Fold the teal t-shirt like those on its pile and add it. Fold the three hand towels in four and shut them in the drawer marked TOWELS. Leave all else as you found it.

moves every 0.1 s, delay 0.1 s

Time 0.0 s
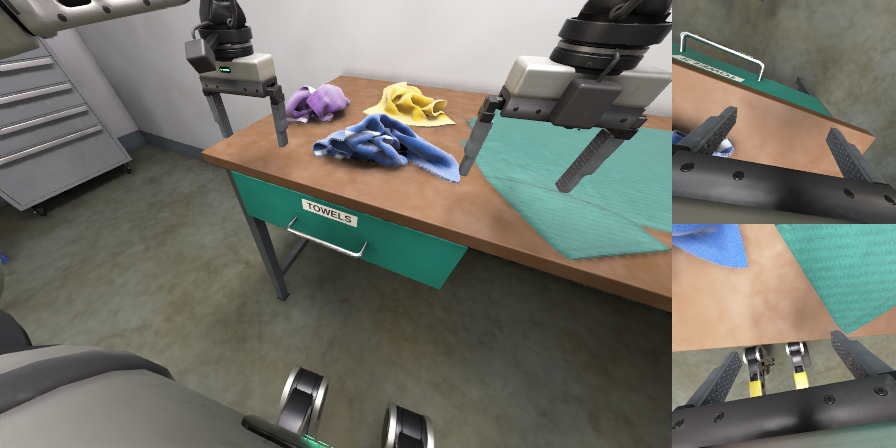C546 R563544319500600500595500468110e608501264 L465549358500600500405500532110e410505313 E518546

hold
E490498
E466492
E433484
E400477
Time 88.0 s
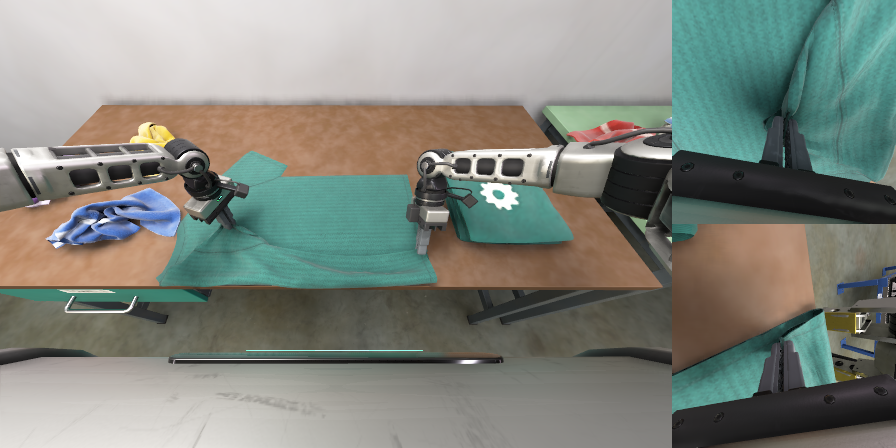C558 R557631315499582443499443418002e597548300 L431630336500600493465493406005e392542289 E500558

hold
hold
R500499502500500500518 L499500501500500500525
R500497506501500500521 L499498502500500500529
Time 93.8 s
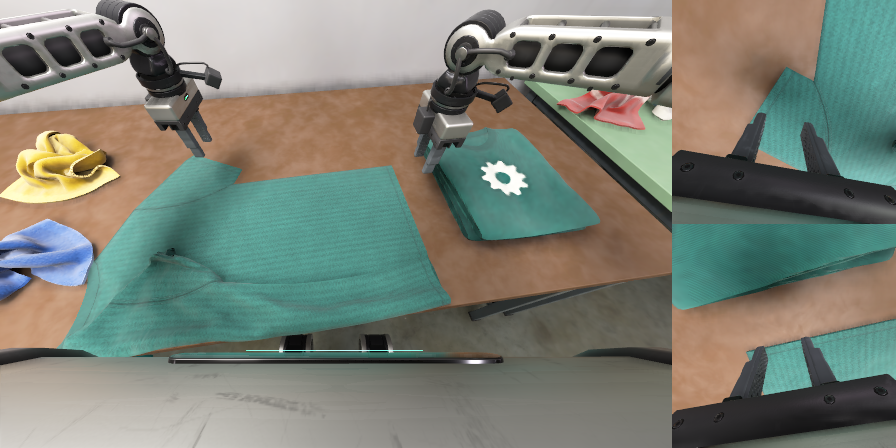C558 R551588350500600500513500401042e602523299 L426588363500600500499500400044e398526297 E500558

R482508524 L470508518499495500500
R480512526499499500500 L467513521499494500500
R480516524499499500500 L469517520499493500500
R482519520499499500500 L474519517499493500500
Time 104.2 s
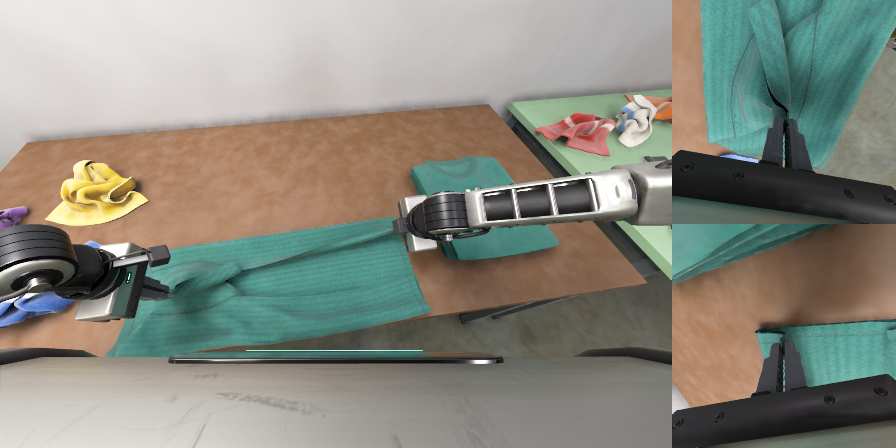C558 R544625327495590542514543411004e610543290 L417616285498599511513511401005e372526235 E500558

R500507497507500501500e499507497 L502518494511500501500
R500505498505500501500e497500502 L501513496508500501500
R500503499e498499502 L501507499505501501500
hold
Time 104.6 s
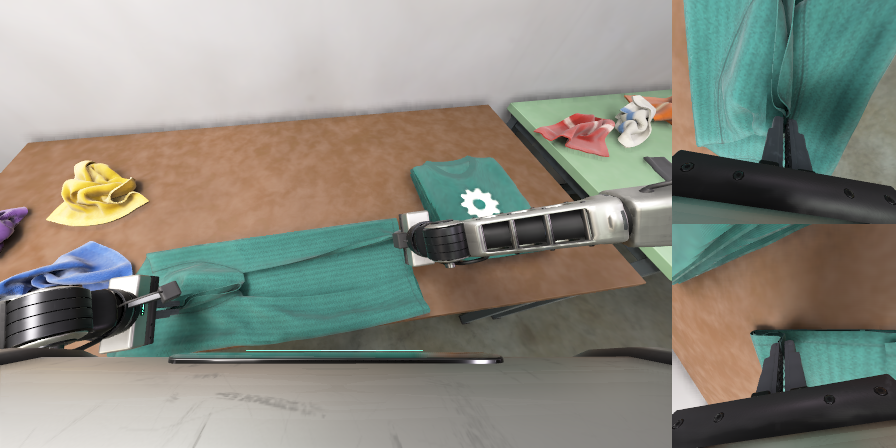C558 R544629325493585552513552416004e610547289 L418625281497597526513526404005e372527235 E500558

hold
R500500500
hold
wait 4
R500500497498500499518 L500500497497500500521
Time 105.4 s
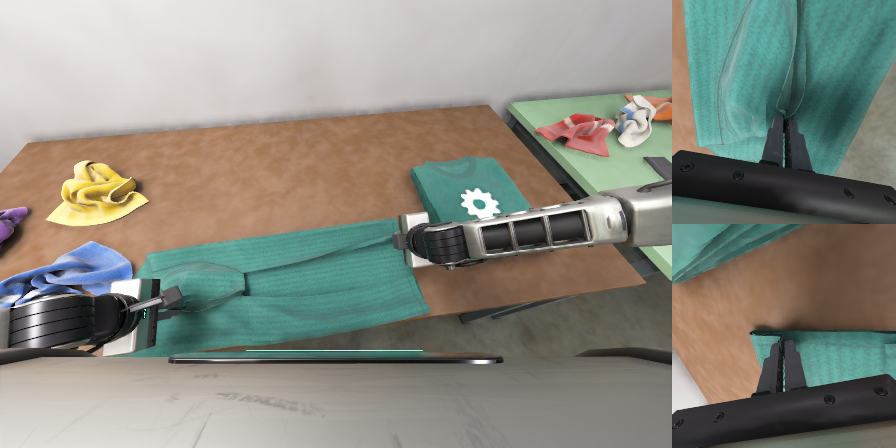C558 R544629325493585552513553416004e610547289 L418625281497596528512528405005e372527236 E500558

R500498495496500499520 L500499494494499499523
R501493494495500499500 L501495494492499499500
R501488494494500499504 L500490496490500499503
R501483492491500499500 L500484497486500498500
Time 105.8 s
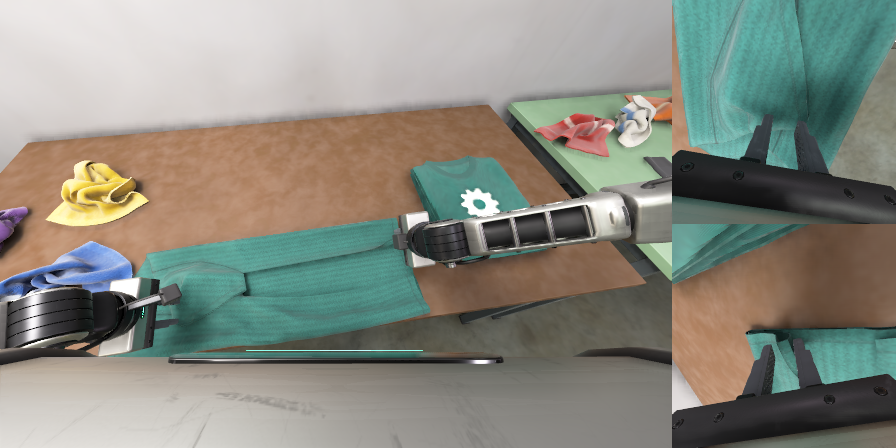C558 R544628324494587548513548414024e610546289 L418624279497598521514521403028e372527235 E500558

R502480491489499498503 L501481496484501498500
R501480491490495498500 L502481497487505498500
R500482493491491497500 L503484498491509498504
R500484494492487496500 L503485501496513499500
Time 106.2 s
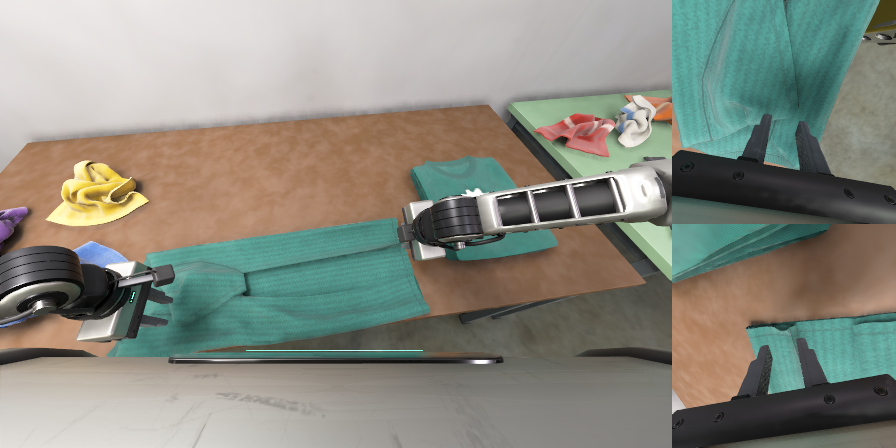C558 R545620320495593536517536408031e612538290 L418617278500600501511501401031e372526235 E500558

R501486495493485496504 L504486505499516500500
R502487495494484496500e502481501 L507487508500517500500
R502486495494483496500 L509487511501517500504
R501486495494483496500 L511488513501517500500
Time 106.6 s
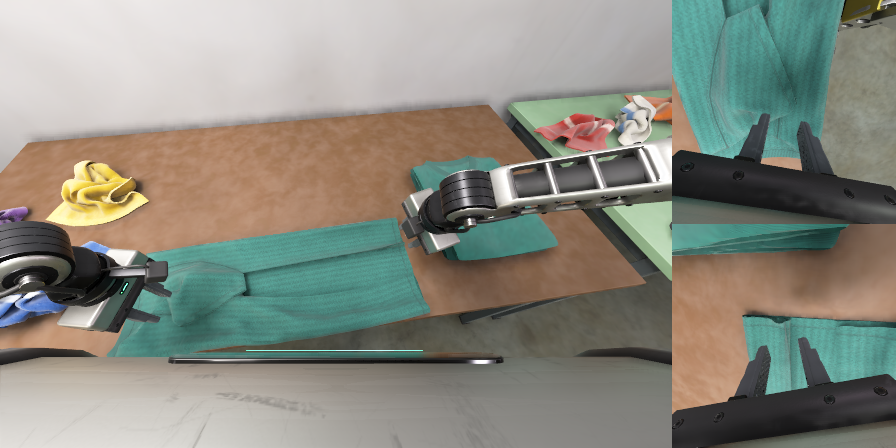C558 R545614318494597524538525411035e613531290 L420611280500600497489497401035e372526236 E500558

R501488496494483496504 L513489515501517500500
R502489497494483496500 L515490517501518500500
R503490497494483496500 L517490518500517500503
R503492497494483496500 L518492521500517500500
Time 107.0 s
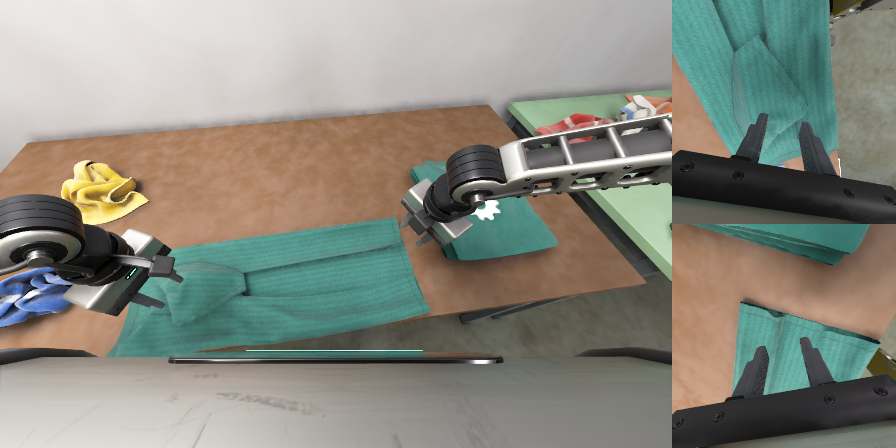C558 R545608316495599514560514421039e612525291 L426606286500600499463499407039e372528244 E500558

R503493497494484496504 L520493522501517499500e505503537
R503495498494485497500 L519495521501515499500e507501534
R503497498495487497500 L517496520501513500500
R502499499496490498500 L514498515500511500500
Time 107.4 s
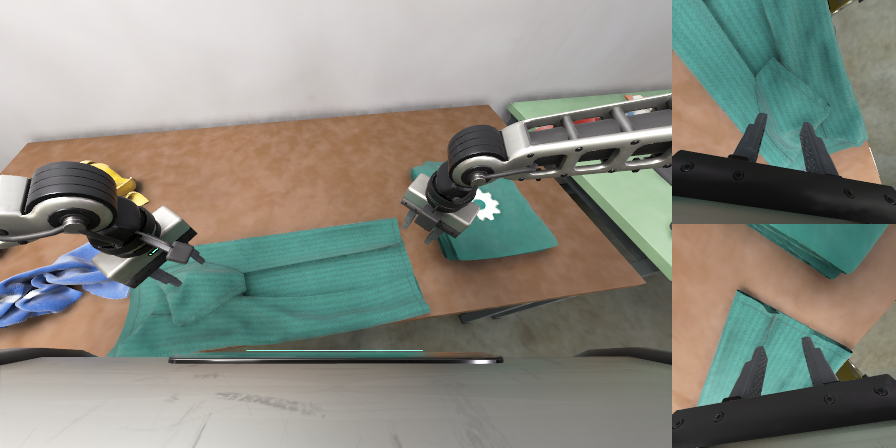C558 R547605315498600504578505437043e611522292 L434603295500600500442500418042e374530258 E500558

R501499499498492498500 L511498512500508500503
R501499500499496499500 L506499507
L502500502501501500500
hold
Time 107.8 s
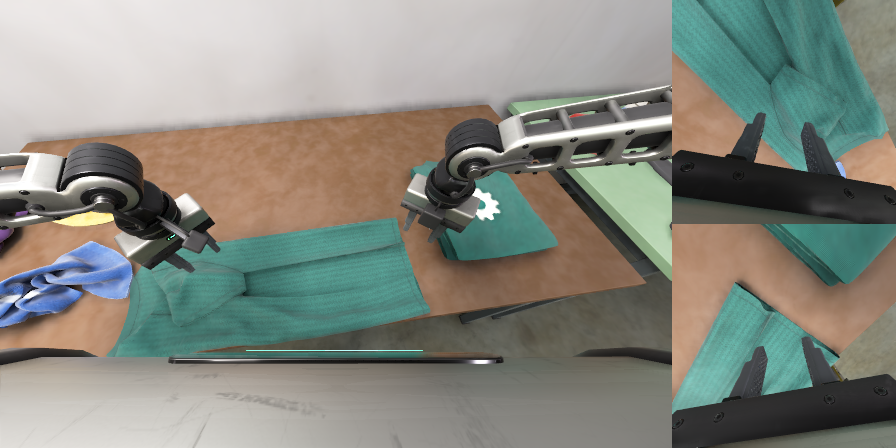C558 R547605314500600500585500447043e610521292 L438602300500600500433499426045e377531267 E500558

hold
hold
hold
B500500495
B500500481
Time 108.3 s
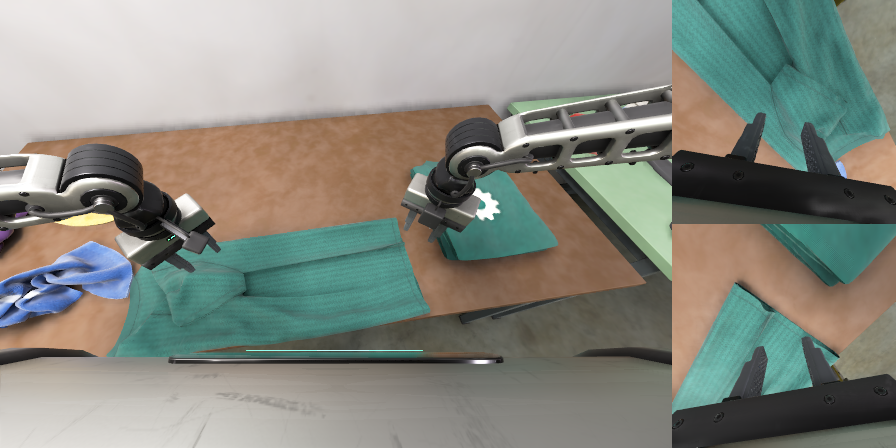C558 R547605314500600500584500446043e610521293 L438602300500600500433500426045e377531266 E500558

B500500465
L501500501 B500500456
R501500500 B500500460
B500500476
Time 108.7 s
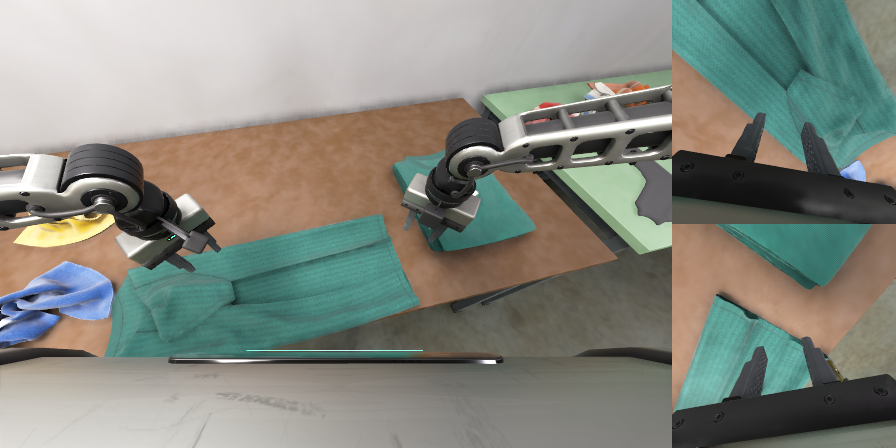C558 R547605314500600500584500446043e609521294 L438602300500600500433500426045e376531264 E500558

hold
R499500500 L499500499
hold
hold
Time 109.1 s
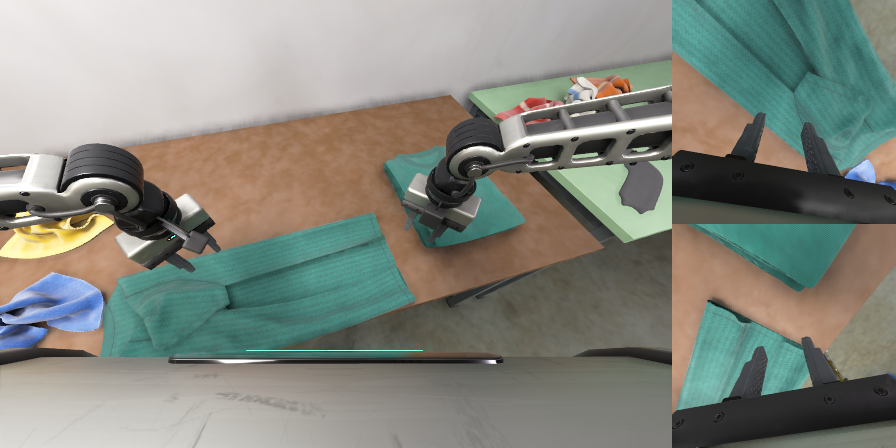C558 R548605314500600500584500446043e611521292 L438602300500600500433500426045e377531266 E500558

hold
R499500498500498500500 L510500506500502500500
R499500496501495501500 L521500512500504501500
R499501494501492501500 L533501519500506501500
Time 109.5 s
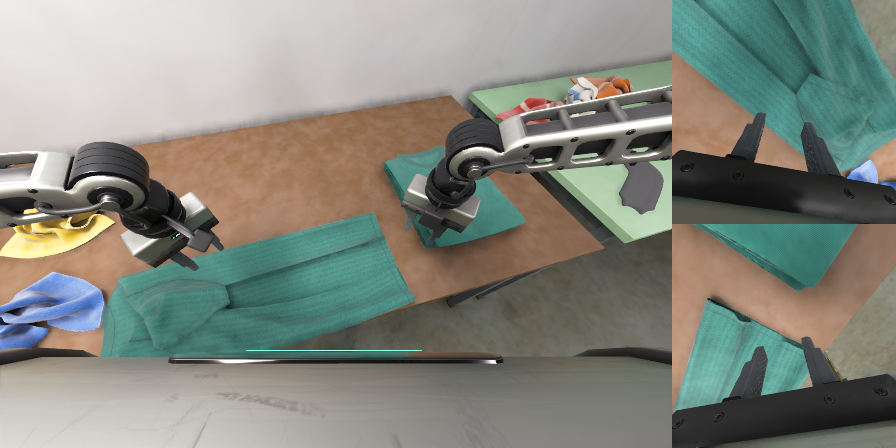C558 R547605314500600500586500448043e611521293 L441602301500600501431500427045e378531268 E500558

R498502492501491501500 L540501523501507501500
R497502491501490501500 L543502524501508502500
R497503491501490501500 L543503524501508502500
R498504491502490501500 L543503523501508501500e539502540
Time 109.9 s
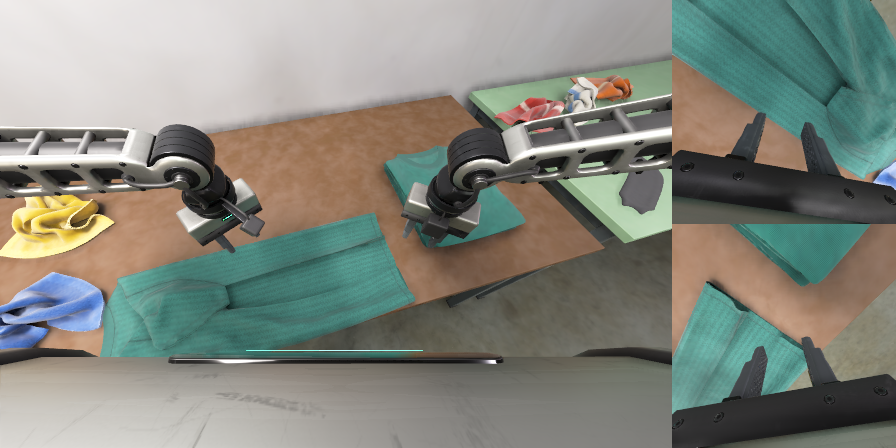C558 R546605310498600502592503460043e611522292 L458603310497600501424498435045e389534288 E500558

R497504491502490501500 L542504522501508501500
R497504491501490501500 L542504522501508501500
R497505491501490501500 L542505521501508501500
R497506491501490501500 L542506520501508501500
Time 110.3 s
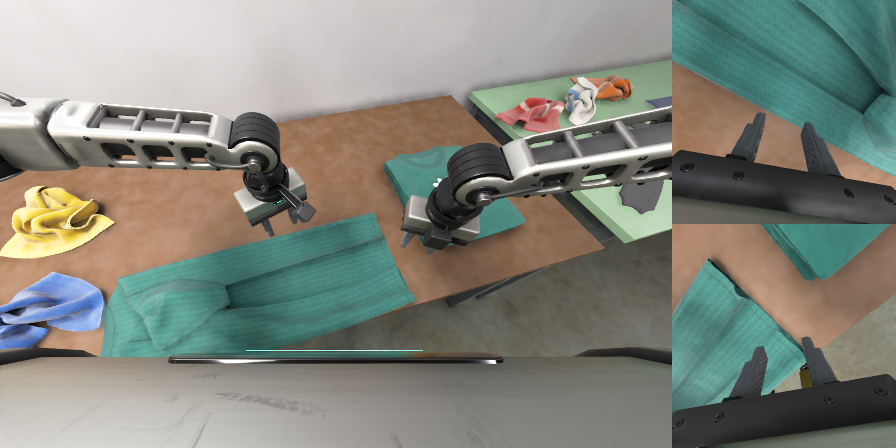C558 R545607307496600504597505474043e612523291 L476605320495600503417498444045e407536303 E500558

R497506492501490501500 L541506519501508501500
R497507491501489501500 L541506519501508501500
R497507491502489501500 L541507518501508501500
R497508491502489502500 L542509518502508502500
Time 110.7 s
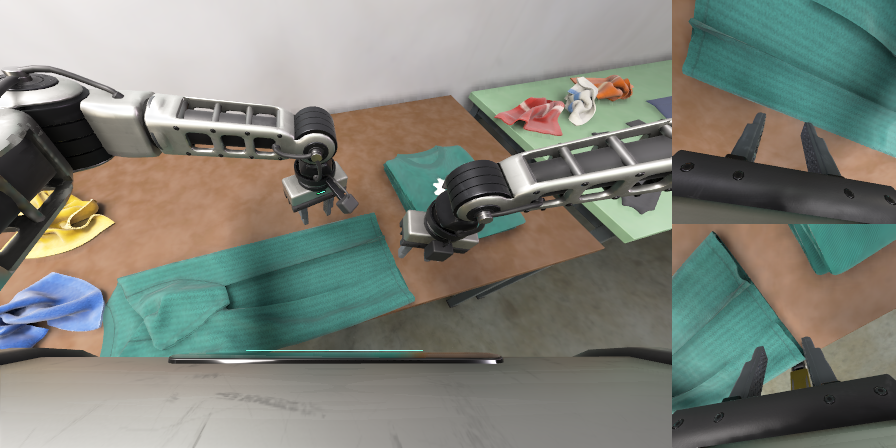C558 R544610303494600505599506490043e612524291 L494607328494600504411496455045e426538312 E500558

R497509491503489502500 L543511518502508503500
R496512490503488502500 L545515518502508503500
R496515490503487502500e501516497 L545519518502507503500
R496519491504487502500e503520496 L541523516502507503500
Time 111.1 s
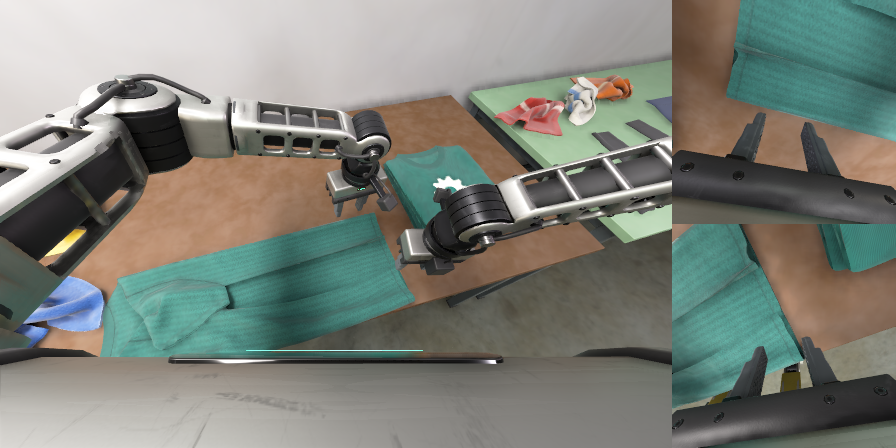C558 R542615299490599508599509508043e612527291 L513613335490599507407493465045e448541314 E500558

R497522492504488502500e503522495 L536526514502507503500
R498523495503490501500e500522496 L526527510502506502500
R499523499502494500500e500518498 L517526507502504501500
R500522500501497500500 L509525504501502500500
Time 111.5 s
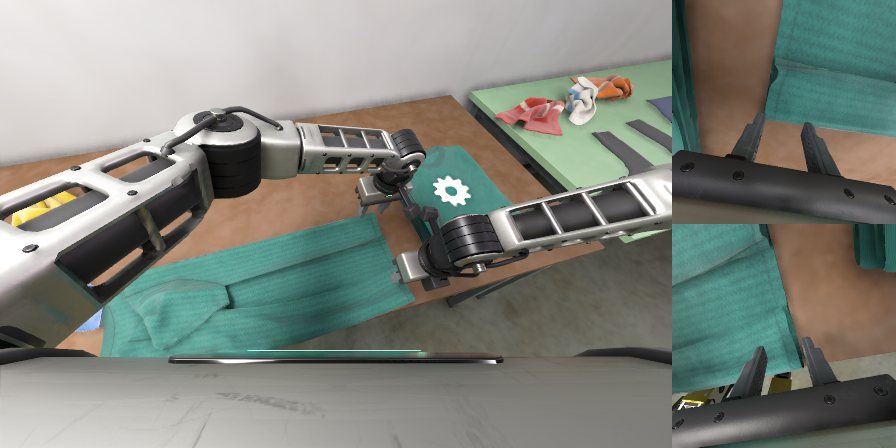C558 R541624296487599511597510524043e613536289 L526624340486599510404489473045e469547309 E500558

R500519500 L505521502
R500511500 L502512501
hold
hold
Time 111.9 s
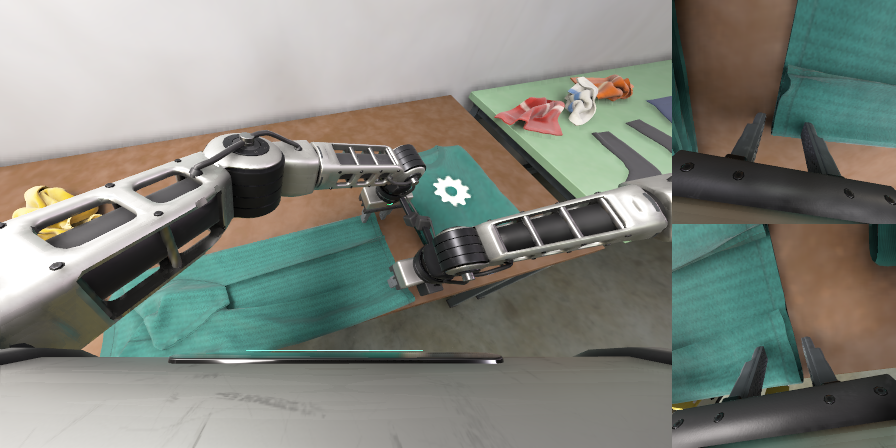C558 R541630296487599511596510526043e611541289 L529631341487599511404490474045e475552305 E500558

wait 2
R500501500 L500501500
L500502500
R500502500 L500503500
L500502500
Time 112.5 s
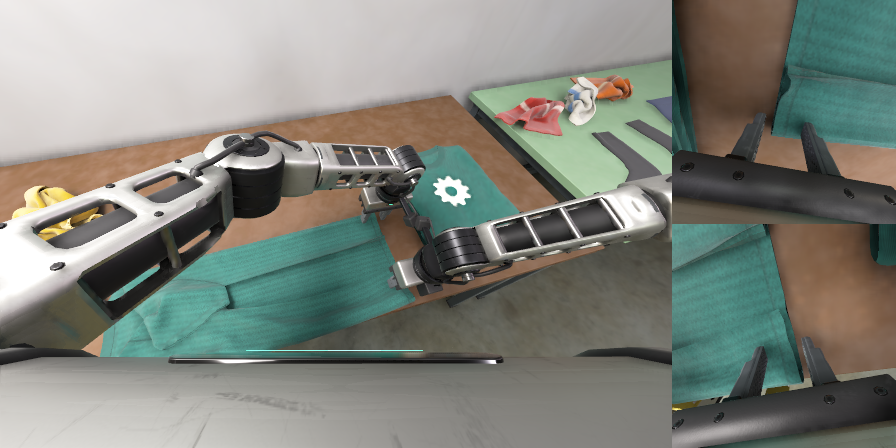C558 R541631296487599511596510525043e611541289 L529631341487599511404490474045e475552305 E500558

R500501500 L500502500
R500501500 L500503500
R500502500 L500503500
L500503500
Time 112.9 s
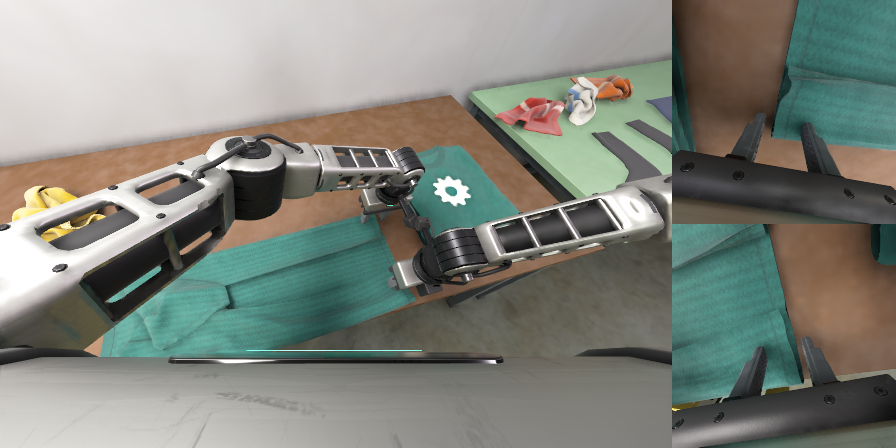C558 R541631296487599511596510526043e611542289 L529632341487599511404490474045e476552305 E500558

R500501500 L500503500
R500501500 L500503500
R500501500 L500503500
R500501500 L500504500
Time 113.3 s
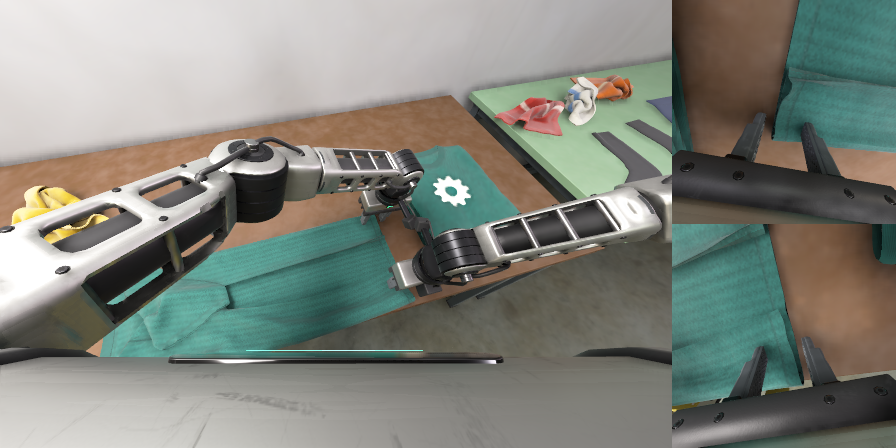C558 R541632296487599511596510526043e611542290 L529633341487599511404490474045e476553304 E500558

R500501500 L500504500
R500501500500500500495 L499504500500500500494
R499502500500500501500 L498504500500500501500
R498502500499500501495 L497503499500500502495
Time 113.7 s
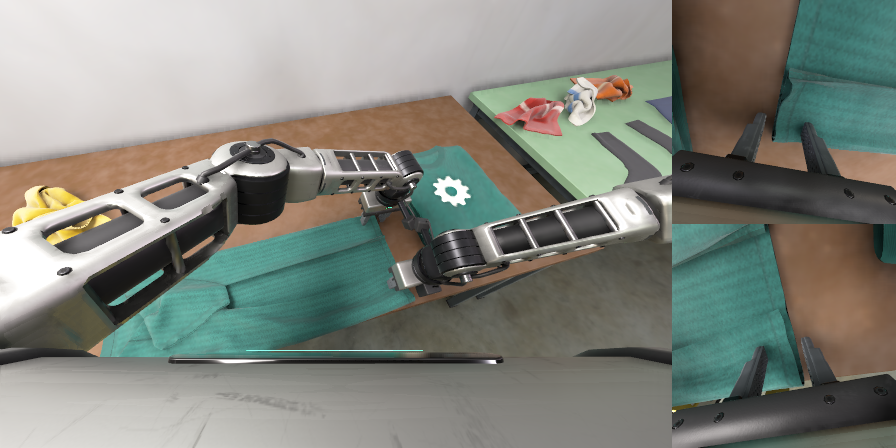C558 R541632296487598511596510526038e611542290 L529634341487599511404490474039e477553304 E500558

R498501500499500501500 L496503499
R497500500500500501495 L495503499499500501494
R497500499500500501500 L494503498499500502500
R496501499500500501495 L495502499499500502495
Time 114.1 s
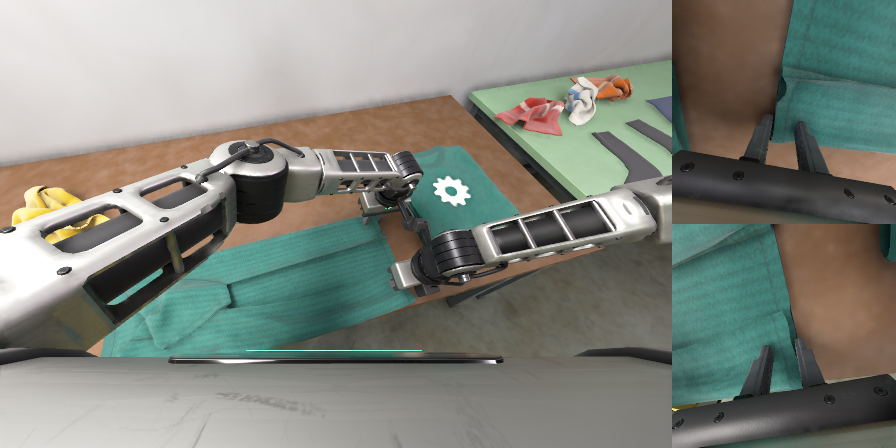C558 R540633296485598511596512525028e611543290 L528634341486598511404489475028e476553304 E500558

R497501499499500501500 L495503499
R497501499499500501494 L495503499499500501494
R497501500500500501500 L494503499500500502500
R497501500500500501495 L495502499500500502495
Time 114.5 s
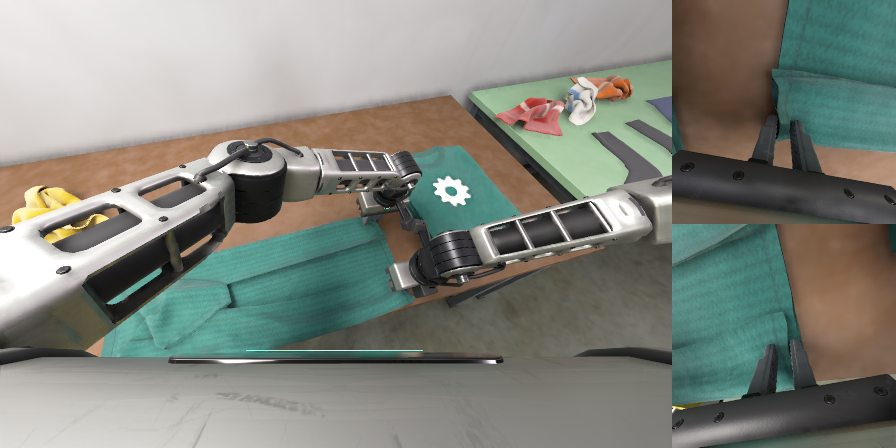C558 R539633295484598510596513525017e610543290 L527634340485598510404488475018e475553305 E500558

R497501499500500501500 L495503499
R497502499500500501494 L496503499499500501493
R497501499499500501494 L496503499499500501493
R498502499499500501495 L496503499
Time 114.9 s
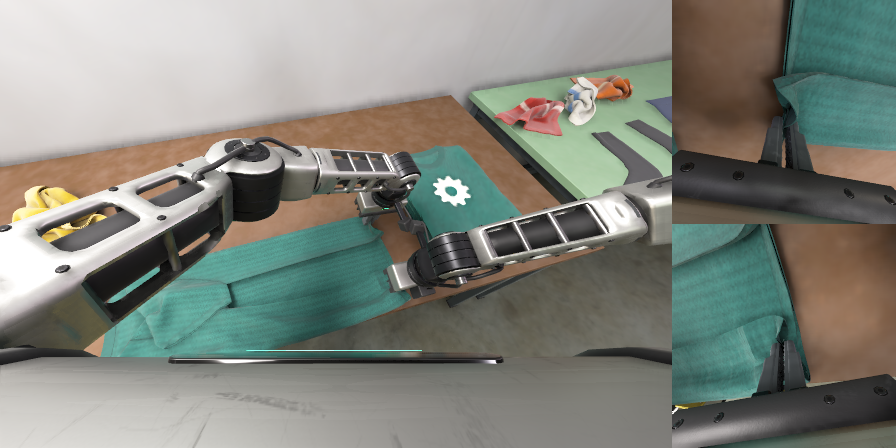C558 R537633295482598510596515526003e610544290 L525634340483598510404486475006e475553305 E500558

R498502499 L496503499500500501500
R499502499
L499503500500500501490
hold
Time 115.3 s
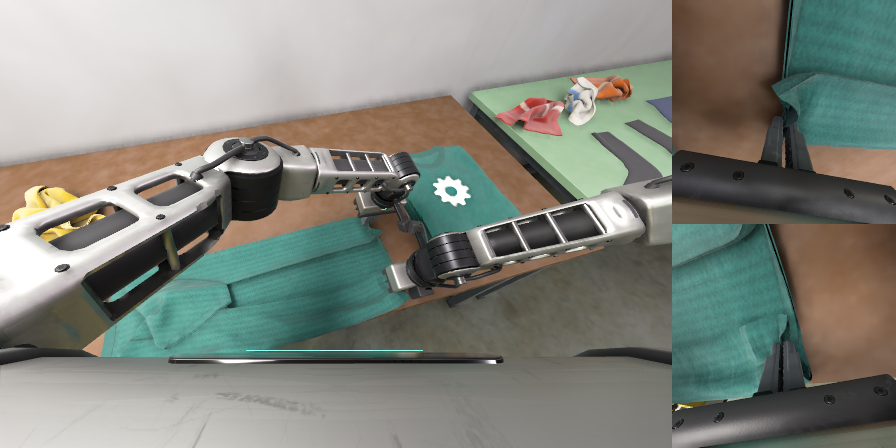C558 R537633295481598510595516525002e610544290 L524634340482598510404485475006e474553305 E500558

hold
R500503500
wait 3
R503497501498500499520
R505492503496500497540
